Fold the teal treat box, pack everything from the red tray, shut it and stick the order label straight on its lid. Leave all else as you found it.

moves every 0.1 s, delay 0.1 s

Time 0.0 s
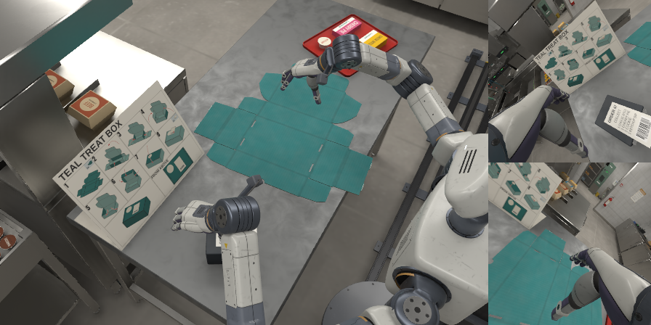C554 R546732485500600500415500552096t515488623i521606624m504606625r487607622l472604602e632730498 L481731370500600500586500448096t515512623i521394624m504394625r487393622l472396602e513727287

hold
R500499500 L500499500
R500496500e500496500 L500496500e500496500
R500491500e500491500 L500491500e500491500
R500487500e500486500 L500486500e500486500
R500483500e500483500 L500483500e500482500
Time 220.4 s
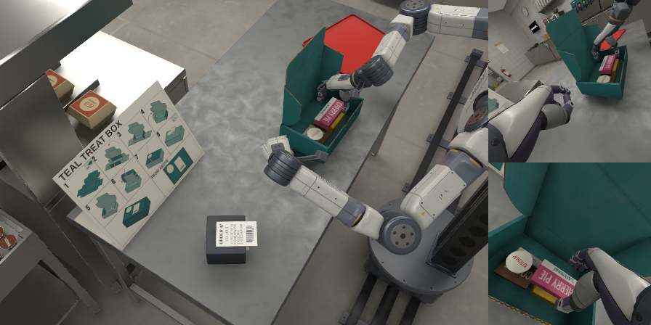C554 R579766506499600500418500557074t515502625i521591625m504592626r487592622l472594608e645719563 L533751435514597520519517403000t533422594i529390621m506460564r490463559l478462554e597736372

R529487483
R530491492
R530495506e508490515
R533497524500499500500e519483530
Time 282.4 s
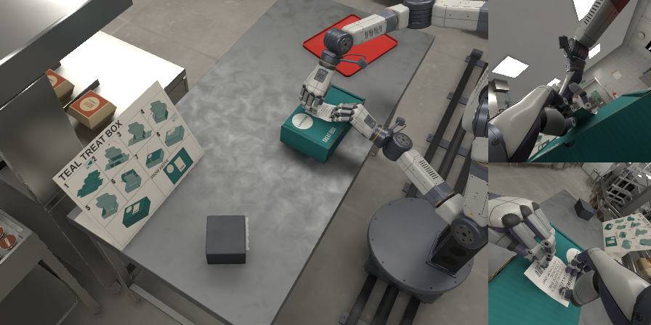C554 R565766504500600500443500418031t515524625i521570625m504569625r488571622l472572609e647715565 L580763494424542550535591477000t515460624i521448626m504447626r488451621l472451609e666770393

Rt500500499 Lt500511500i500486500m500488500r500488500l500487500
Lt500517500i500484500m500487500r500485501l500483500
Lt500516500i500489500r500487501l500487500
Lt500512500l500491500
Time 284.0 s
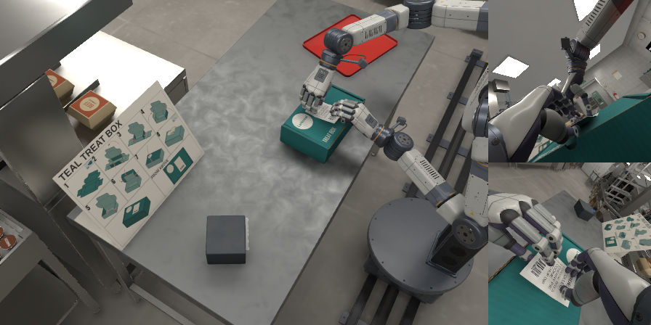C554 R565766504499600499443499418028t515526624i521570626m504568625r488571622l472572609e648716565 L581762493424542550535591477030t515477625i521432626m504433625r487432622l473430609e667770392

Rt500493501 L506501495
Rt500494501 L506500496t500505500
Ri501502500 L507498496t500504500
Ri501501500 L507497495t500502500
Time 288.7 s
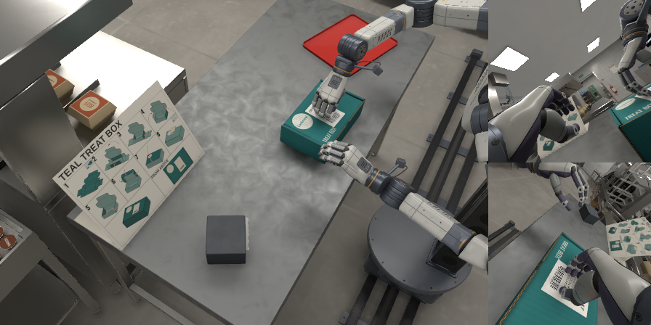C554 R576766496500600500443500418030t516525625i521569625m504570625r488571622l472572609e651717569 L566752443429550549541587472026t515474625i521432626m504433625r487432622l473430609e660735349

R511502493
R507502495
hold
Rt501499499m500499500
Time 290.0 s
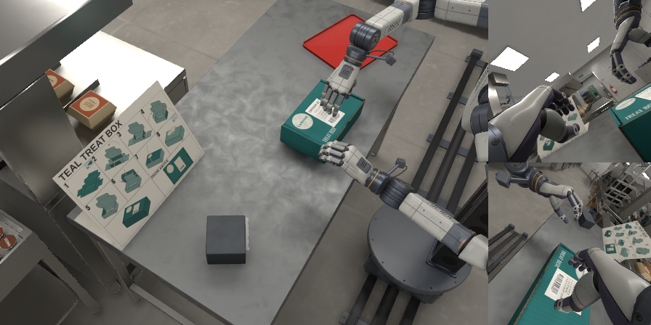C554 R582752496499600500440499420077t515501625i521592625m504594625r487593622l472595607e653711574 L566752443429550549541587472026t515474625i521432626m504433625r487432622l473430609e660734349

R530483547498517503500l500499500
R534484552497519503500 L501500500
R535484553497520504500l500501500
R534484553497520504500l500501500
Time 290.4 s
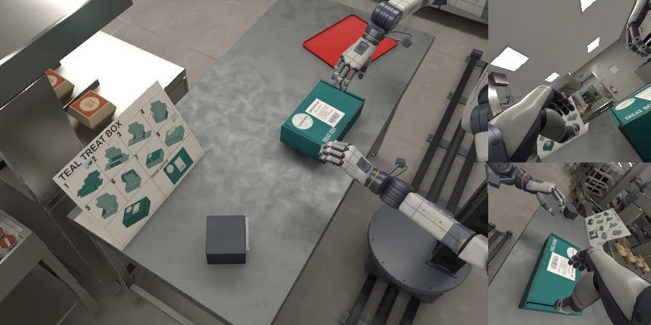C554 R593744515494600497423493436077t515501625i521592625m504594626r487593622l472594607e672708590 L566752443429550549541587472026t515474625i521432626m504433625r487432622l473430609e660735349

R534484553497520504500
R532485550497518503500
R528487543498516503500e555487510
R521490532499512502500
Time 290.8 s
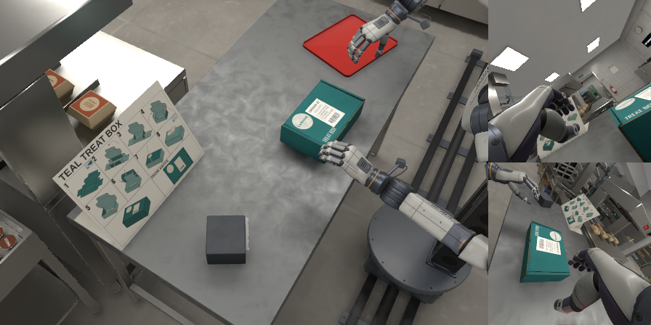C554 R607737537486599495409485461077t515501625i521592625m504594626r487593622l472595607e699705600 L566752443429550549541587472026t515474625i521432626m504433625r487432622l473430609e660734349

R514493521499508501500
R506497510499504500500
hold
hold
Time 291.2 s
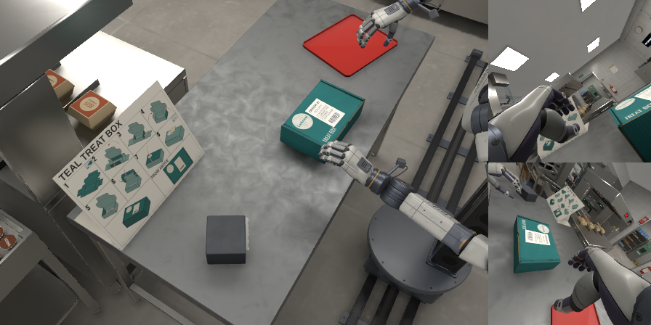C554 R613734547483598495405482474077t515501625i521592625m504594626r487593622l472595607e713702602 L566752443429550549541587472026t515474625i521432626m504433625r487432622l473430609e660734349

hold
L497496495500498500500t500505500i500495500m500495500r500495500l500495500
L493492489500496500500t500516500i500484500m500483500r500487500l500486500
L489488483500495500500r500487500e506495497
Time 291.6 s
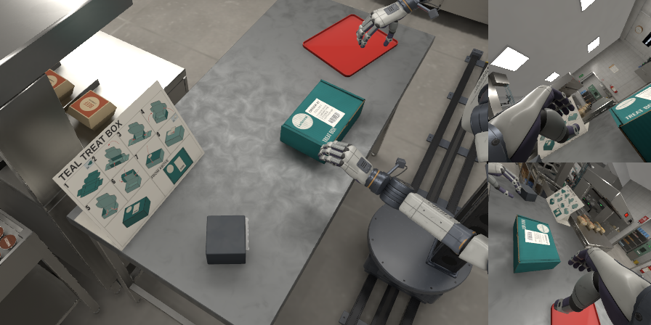C554 R613734547483598495405483474077t515501625i521592625m504594626r487593622l472595607e712702602 L565752442428550548541587472029t515475625i521431626m504431625r487430622l473429609e661735349

L487484478500494500500r500490500e505493496
L485483476500493500500r500495500l500496500e504492495
L485483476500493500500l500497500
L485483477500493500500
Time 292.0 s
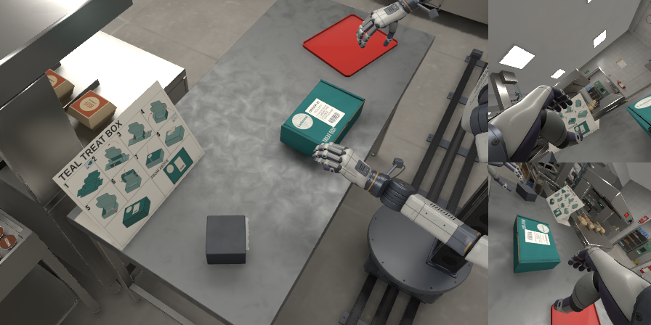C554 R613734547483598495405483474077t515501625i521592625m504594626r487593622l472595607e712702602 L560746433424550542544587476058t515490625i521417626m504416625r487417622l473415609e663732348

L485483477500493500500
L487486481500494500500e501494497
L491490486500495500500e504502502
L496495492e504504502
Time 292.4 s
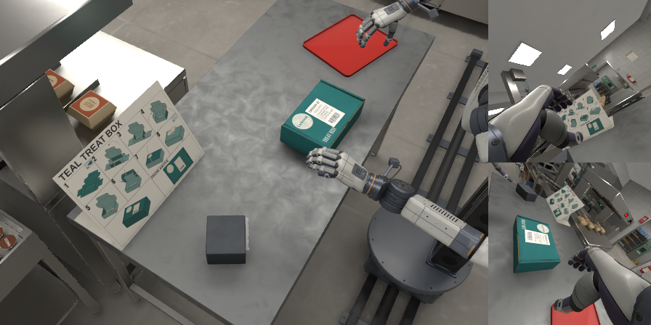C554 R613734547483598495405483474077t515501625i521592625m504594626r487593622l472595607e712702602 L554739423421550535546586480059t515490625i521417626m504416625r487416622l473413609e663728345

L499498498e502502501
hold
L500500500
hold
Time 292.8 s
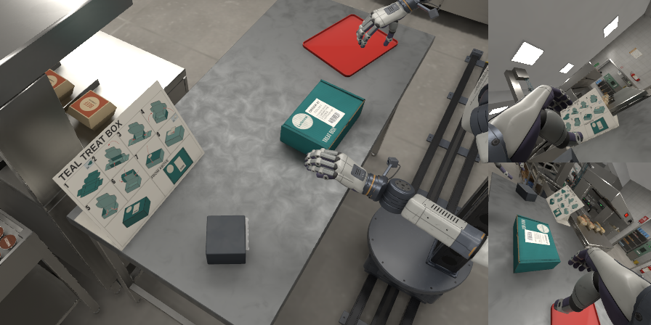C554 R613734547483598495405483474077t515501625i521592625m504594626r487593622l472595607e712702602 L553737421420550533547586481059t515490625i521417626m504416625r487416622l473413609e664729346

hold
hold
hold
hold
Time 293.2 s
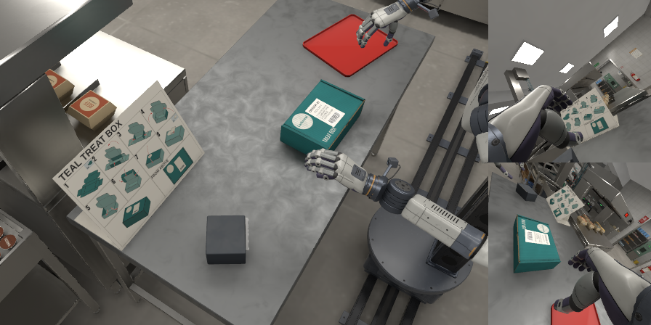C554 R613734547483598495405483474077t515501625i521592625m504594626r487593622l472595607e712702602 L553738421420550533546586481059t515490625i521417626m504416625r487416622l473413609e664729346

hold
hold
hold
hold
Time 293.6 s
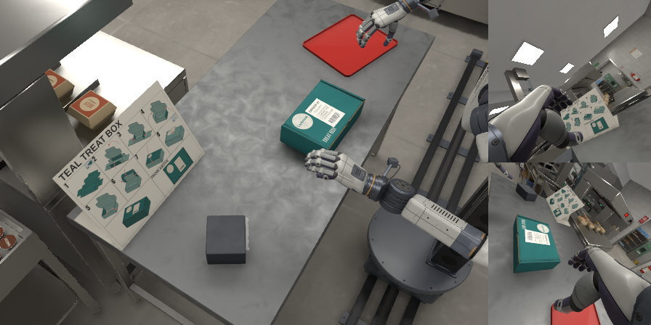C554 R613734547483598495405483474077t515501625i521592625m504594626r487593622l472595607e712702602 L553738421420550533546586481059t515490625i521417626m504416625r487416622l473413609e664729346

done
